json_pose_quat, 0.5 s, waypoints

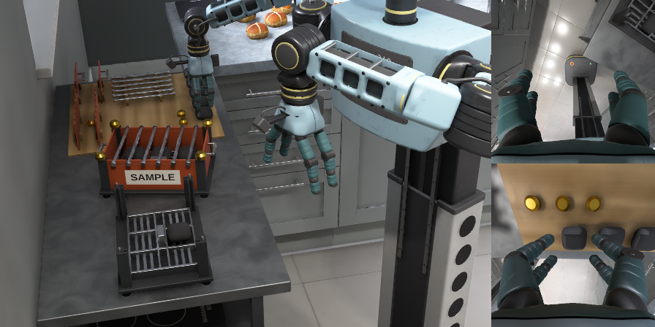R 138 -637 73, 0 1 -100, -40 -91 -1, 52, tips 19 -34 131, 19 34 131, -19 34 131, -19 -34 131. L 397 108 296, 0 0 -100, 0 -100 0, 112, tips 19 66 131, 19 -66 131, -19 -66 131, -19 66 131. Base. Camera 1084 951 960, -48 -71 -51, -81 58 -4
{"right": {"position": [0.138, -0.637, 0.073], "rotation": [0.003, -0.978, 0.206, -0.001], "gripper": 0.052, "thumb": [0.019, -0.034, 0.131], "index": [0.019, 0.034, 0.131], "middle": [-0.019, 0.034, 0.131], "ring": [-0.019, -0.034, 0.131]}, "left": {"position": [0.397, 0.108, 0.296], "rotation": [0.000, -1.000, 0.000, 0.001], "gripper": 0.112, "thumb": [0.019, 0.066, 0.131], "index": [0.019, -0.066, 0.131], "middle": [-0.019, -0.066, 0.131], "ring": [-0.019, 0.066, 0.131]}, "base": [0.000, 0.000, 0.000]}

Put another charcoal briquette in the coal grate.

{"right": {"position": [0.136, -0.637, 0.031], "rotation": [-0.001, -0.978, 0.211, 0.000], "gripper": 0.053, "thumb": [0.019, -0.033, 0.131]}}
